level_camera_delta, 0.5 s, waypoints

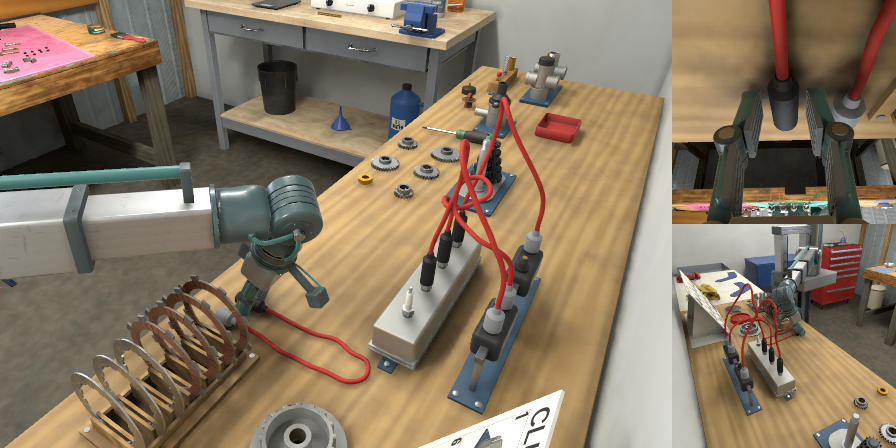R -136 568 587, -35 91 21, -51 0 -86, 33. Base. Camera 1438, 0 58 82, 100 0 0

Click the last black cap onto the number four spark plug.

R500500500500500500467 B500500500
